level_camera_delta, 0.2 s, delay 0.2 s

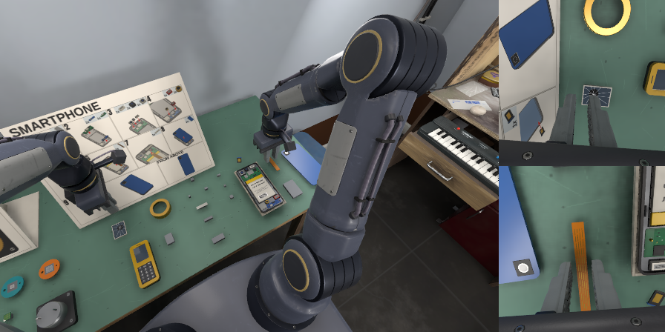R 71 612 472, 1 100 0, -86 0 -50, 20. L -355 550 265, 1 100 1, 50 0 -87, 12. Base. Camera 638, 0 82 58, 100 0 0

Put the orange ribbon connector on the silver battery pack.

R501506500500500500489 L500500500500500500500 B500500500
